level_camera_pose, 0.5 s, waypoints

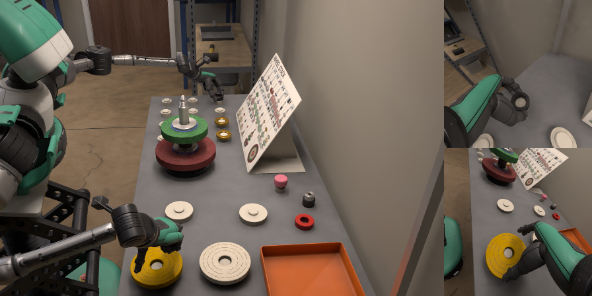R -152 716 683, -14 98 11, 58 0 82, 96, tips 15 -12 123, 23 105 125, 6 106 125, -10 40 66, -21 39 60. L -17 760 1637, 43 88 -20, -42 0 -91, 39, tips 15 -19 124, 23 -73 125, 6 -73 125, -10 -40 61, -21 -40 55. Base. Camera 1574, 0 53 85, 100 0 0
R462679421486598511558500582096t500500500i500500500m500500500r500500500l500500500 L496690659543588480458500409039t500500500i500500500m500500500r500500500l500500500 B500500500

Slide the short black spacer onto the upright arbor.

Rt501500500 L496686659544588479458500409024t502471492i498515497m500514496r499498495l500499497
